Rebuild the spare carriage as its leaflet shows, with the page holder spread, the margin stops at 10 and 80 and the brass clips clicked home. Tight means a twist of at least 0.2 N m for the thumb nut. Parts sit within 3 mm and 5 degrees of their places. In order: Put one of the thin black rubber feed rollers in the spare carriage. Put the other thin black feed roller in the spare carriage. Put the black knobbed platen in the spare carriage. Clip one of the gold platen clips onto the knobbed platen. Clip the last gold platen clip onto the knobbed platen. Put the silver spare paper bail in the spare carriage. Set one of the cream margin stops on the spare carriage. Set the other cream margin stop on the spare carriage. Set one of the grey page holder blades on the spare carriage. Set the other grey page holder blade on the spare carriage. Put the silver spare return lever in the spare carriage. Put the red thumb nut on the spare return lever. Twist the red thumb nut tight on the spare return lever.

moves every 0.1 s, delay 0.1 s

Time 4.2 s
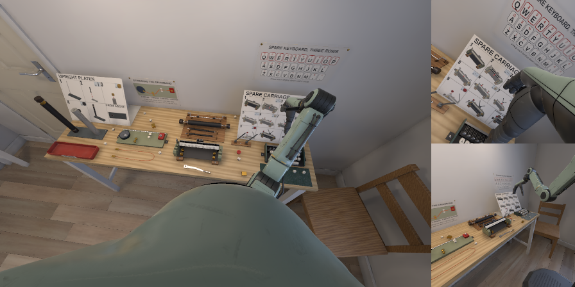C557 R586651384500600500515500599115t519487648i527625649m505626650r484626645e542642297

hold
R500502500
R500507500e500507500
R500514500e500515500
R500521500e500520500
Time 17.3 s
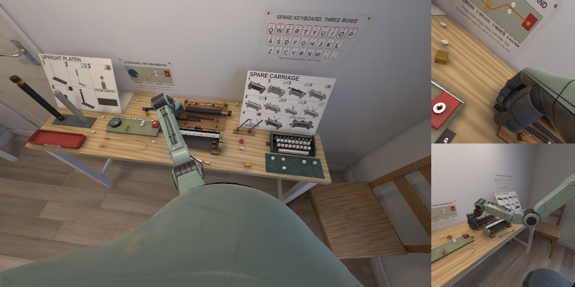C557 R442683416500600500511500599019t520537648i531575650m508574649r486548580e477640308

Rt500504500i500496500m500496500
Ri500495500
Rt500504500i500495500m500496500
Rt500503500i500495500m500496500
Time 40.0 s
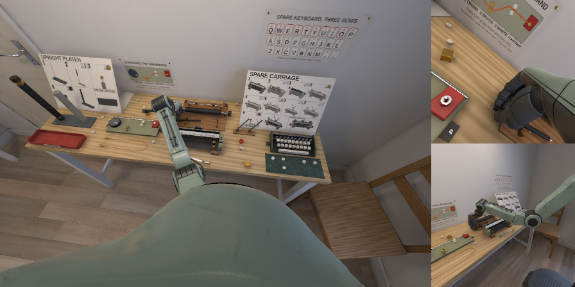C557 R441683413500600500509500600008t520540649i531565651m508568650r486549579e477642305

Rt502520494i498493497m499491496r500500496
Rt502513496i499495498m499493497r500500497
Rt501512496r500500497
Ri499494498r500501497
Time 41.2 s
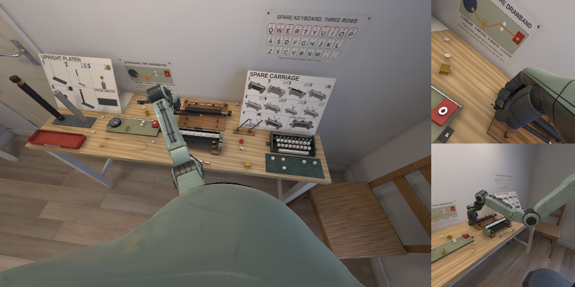C557 R442663412500600502509498600005t520543648i531567650m508567650r486551567e476640307

R512479463507501499500t502518494i498492497
R515492457508501498500i498492497
R517500453508501498500
R517502452508502498500
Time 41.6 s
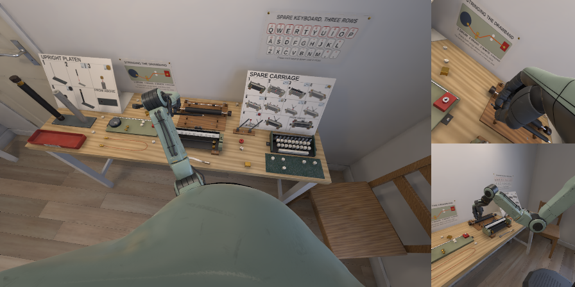C557 R448655396501599514510485598005t520543648i531567650m509567650r486551567e481652290

R518503451509502498500
R517505451509502498500
R515516457508501498500
R512530466506501498500
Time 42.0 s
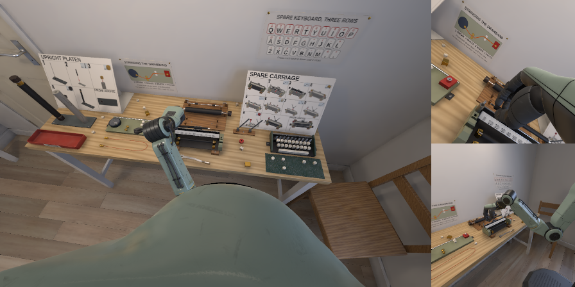C557 R455656375504596529513471595005t520543648i531567650m509567650r486551567e491662266

R508537480504501499500
R503537492t502517494i498493497
R500525498t501512496i499495498m499493497
R500510499t501513496i499494498
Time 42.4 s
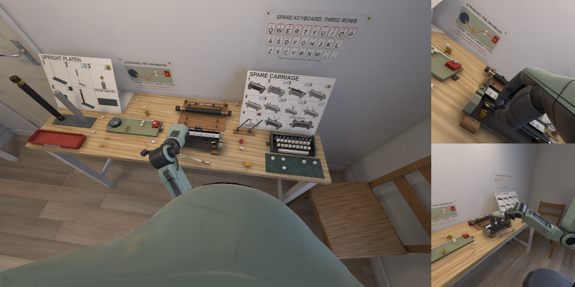C557 R458670368505594534513466593005t520543648i531567650m509567650r486551567e498664255

hold
hold
R501501501500499497500
R502503502500499495500
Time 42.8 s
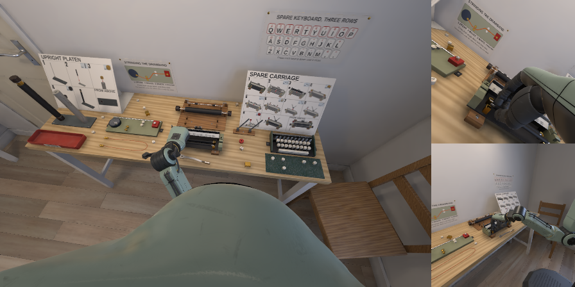C557 R458672368506594534513466593005t520543648i531567650m509567650r486551567e498664254

R501506501500499497500
R500507500
R499506500
R498503500
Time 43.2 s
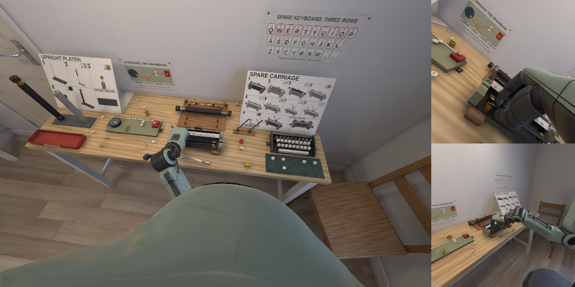C557 R458675368509594534510465593005t520543648i531567650m509567650r486551567e499664253

R499502500500500502500
R500501500501500504500
hold
hold
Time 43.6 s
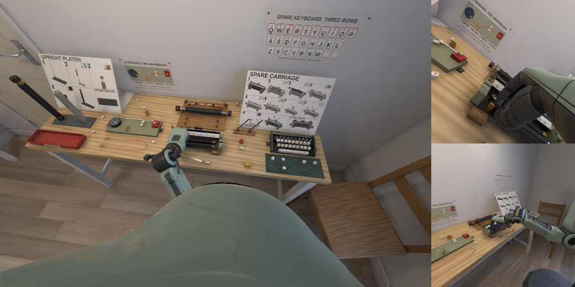C557 R458676368506594534511465593005t520543648i531567650m509567650r486551567e499664252

R500501500500500501500
R501502500500500502500
hold
hold
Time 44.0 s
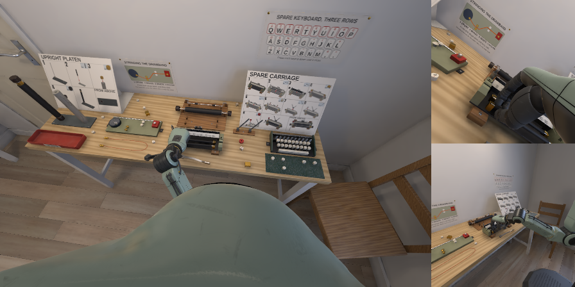C557 R458676368504594535512465593005t520543648i531567650m509567650r486551567e500664252

hold
Rt501506498i499497499m499497498
Rt501500500i500499500m500499500
Rt500499500i500501500m500501500
hold
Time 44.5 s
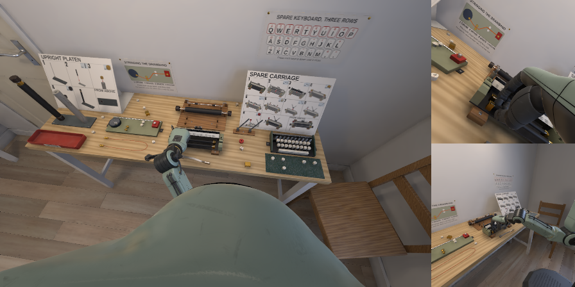C557 R458676368504594535512465593007t520541649i531567650m508568650r486551567e500664252

Rt500499500i500501500m500501500
Ri500502500m500502500
Rt500496500i500505500m500505500
Ri500504500m500504500
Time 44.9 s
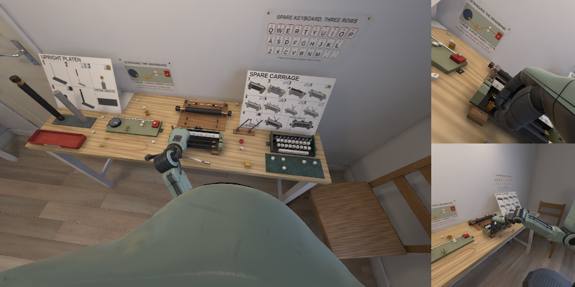C557 R458676368504594535512465593010t520540649i531569650m509569650r486551567e500664252

Rt500498500m500503500
R500500500t500501500m500502500
Rm500502500
hold
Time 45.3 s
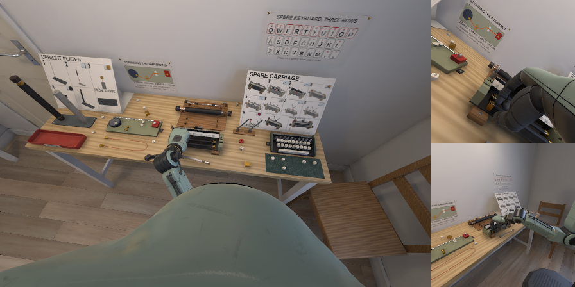C557 R458676368504594535512465593015t520538649i531572650m508572650r486551567e500664252

hold
R500490497i500502500
R500479496t500499500i500503500m501503501r500499501
R504474508499500500500t500496500i500506500m500506500r500498506
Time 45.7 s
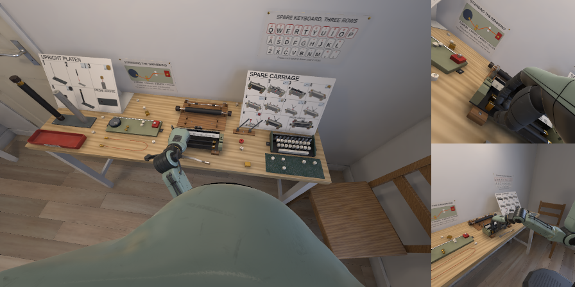C557 R458673367504594535512465593016t520538649i531573650m508573650r486551567e499664252

R510474522497500500500t499492500i500508500m500508500
R514476534497500500500t500490500i500510500m499510500r500499506
R516481540497500500500t500491500i500509500m500509500r500499507
R518488542496500501500t500494500m500506500r500499506
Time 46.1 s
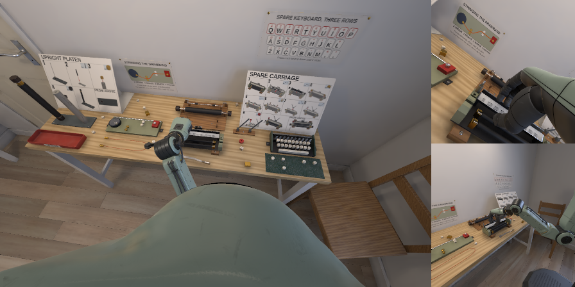C557 R463663378504595531512468594034t520530649i531582650m508583650r486549574e493662267

R519495543497500500500
R519498545497501500500r500500502
R518499545497501500500
R518500545497500500500
